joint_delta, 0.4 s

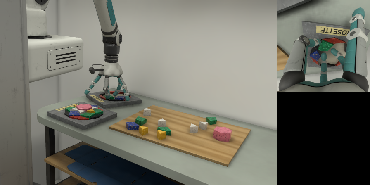R joints -8 61 81 0 39 -1, 667 82 44, 0 -1 -100, 99 16 0, 40, tips 0 -28 146, 101 -33 139, 19 25 147, -15 22 146, -90 -29 145. Torso joints 842. Base. Camera -445 -509 416, 89 36 -27, 39 -92 7

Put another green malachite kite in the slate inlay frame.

R527420590502487623502t500498501i512496490m499500500r498502501l478493486 B500500500
